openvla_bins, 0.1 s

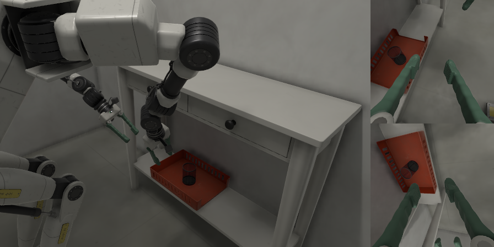R -94 137 1166, 11 64 76, -71 58 -39, 50. L -256 56 1307, 70 71 1, -53 54 -65, 49. Camera 1055, 2 -88 -48

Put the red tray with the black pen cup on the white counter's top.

128 134 131 128 128 128 102 128 134 131 128 128 128 101
